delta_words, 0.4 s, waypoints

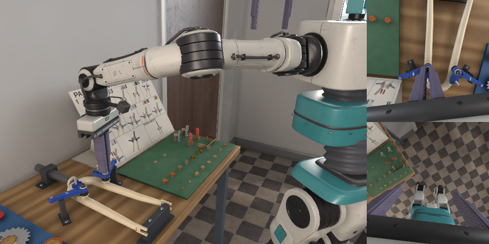R 325 43 1093, 0 100 0, 94 0 34, 128. L -221 415 685, 0 100 0, -27 0 -96, 8. Base. Camera 513, 0 37 93, 100 -1 0

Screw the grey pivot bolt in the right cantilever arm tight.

R right 0 L up 2 near 1 ccw 4 open 10
